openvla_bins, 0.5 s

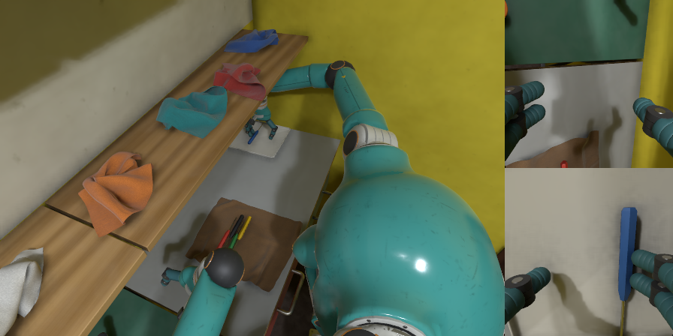R 38 -141 1272, 7 70 71, -91 -26 34, 70, tips 0 -42 142, 12 45 146, -12 45 146. L -167 300 717, -49 50 71, -77 -63 -10, 79, tips 0 49 145, 12 -47 147, -12 -48 147. Base. Camera 1659, -7 -70 -71

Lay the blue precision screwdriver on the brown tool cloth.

121 127 129 128 128 128 71 128 138 118 128 113 118 128 113 118 128 128 128 128 128 128 160 128 128 128 128 128 128 128 128 128 128 128 128
